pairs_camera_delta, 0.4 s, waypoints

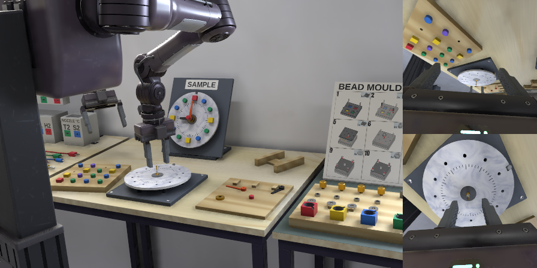R -129 80 1532, 8 96 27, 84 -21 50, 44. L -317 -26 1739, 32 92 -24, 88 -19 44, 110. Base. Camera 571, -7 -96 -27

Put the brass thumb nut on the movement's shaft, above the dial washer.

R: position x=+51 y=-11 z=-45 rotation rx=-2.1 ry=-23.7 rz=-6.4 grip=-8 | L: position x=+0 y=+1 z=-1 rotation rx=+0.4 ry=+0.1 rz=+0.1 | base forward=+1 left=+0 turn_left=+0.0
